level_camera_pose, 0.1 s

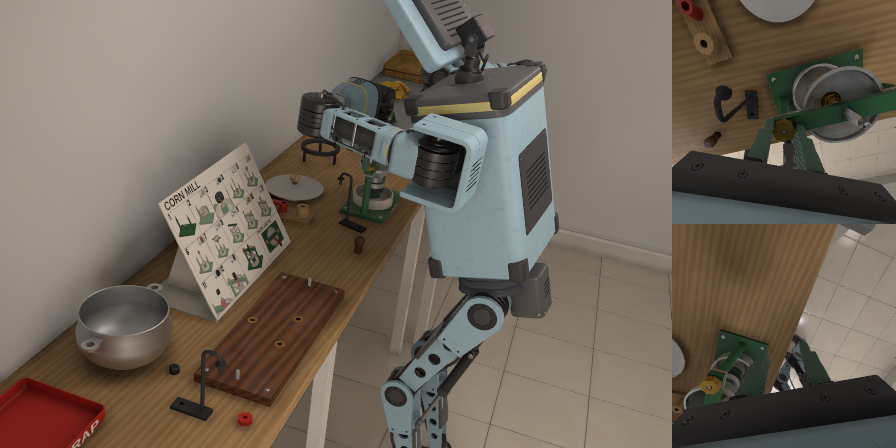R 365 840 2216, 0 100 0, 98 0 21, 42. L 187 854 1993, 1 100 0, 74 0 67, 28. Base. Camera 1020, 5 47 88, 99 -10 0
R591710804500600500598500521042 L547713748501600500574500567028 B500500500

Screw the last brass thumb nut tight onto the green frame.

L547713748501600500578500562022
